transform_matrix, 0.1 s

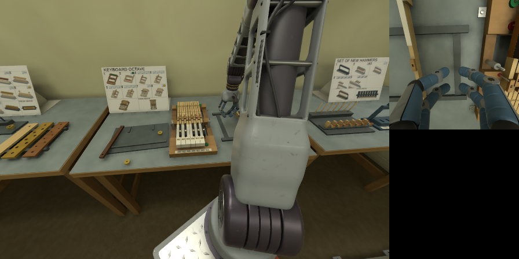R 683 -362 107, 0 0 -100, 49 87 0, 16, tips 18 -16 146, 18 16 146, -18 17 147, -18 -16 147. Base. Head -35 43. Camera 289 142 542, 60 -42 -68, -58 -82 0
matrix: -0.874 0.486 -0.004 0.683 0.486 0.874 0.005 -0.362 0.006 0.002 -1.000 0.107; gripper: 0.016; thumb: 0.018 -0.016 0.146; index: 0.018 0.016 0.146; middle: -0.018 0.017 0.147; ring: -0.018 -0.016 0.147
base: 0.000 0.000 0.000
head: -0.614 0.742

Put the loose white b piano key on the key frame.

matrix: -0.874 0.487 -0.004 0.675 0.487 0.874 -0.002 -0.422 0.003 -0.004 -1.000 0.100; gripper: 0.017; thumb: 0.018 -0.015 0.146; index: 0.018 0.016 0.147; middle: -0.018 0.016 0.147
